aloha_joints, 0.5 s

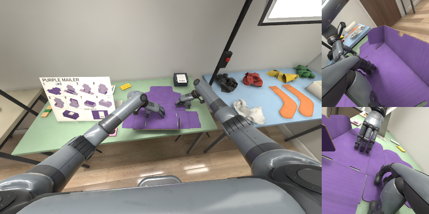R joints 41 27 -22 50 79 -74 -68, 621 -207 1, -11 10 -99, 31 95 6, 25, tips 16 17 108, 26 74 109, 6 44 75, -13 40 67. L joints 34 22 -41 80 69 -67 -55, 547 6 17, 2 -3 -100, 3 100 -3, 96, tips 18 10 122, 29 -106 123, 6 -106 125, -18 -107 121. Torso joints 654. Base. Head -4 52. Camera 120 -5 662, 62 -4 -79, -7 -100 0
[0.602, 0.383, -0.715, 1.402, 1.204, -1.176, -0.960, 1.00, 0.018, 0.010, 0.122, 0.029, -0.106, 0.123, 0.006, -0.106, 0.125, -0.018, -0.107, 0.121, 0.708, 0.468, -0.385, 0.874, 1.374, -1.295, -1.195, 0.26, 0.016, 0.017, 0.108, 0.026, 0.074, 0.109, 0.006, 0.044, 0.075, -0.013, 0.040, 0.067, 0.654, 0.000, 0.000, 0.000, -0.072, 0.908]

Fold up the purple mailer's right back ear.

[0.622, 0.359, -0.754, 1.336, 1.170, -1.178, -0.943, 1.00, 0.018, 0.008, 0.122, 0.029, -0.106, 0.123, 0.006, -0.104, 0.127, -0.018, -0.107, 0.121, 0.712, 0.474, -0.381, 0.903, 1.375, -1.311, -1.161, 0.11, 0.019, 0.024, 0.106, 0.026, 0.074, 0.110, 0.006, 0.044, 0.074, -0.013, 0.040, 0.066, 0.653, 0.000, 0.000, -0.001, -0.072, 0.908]
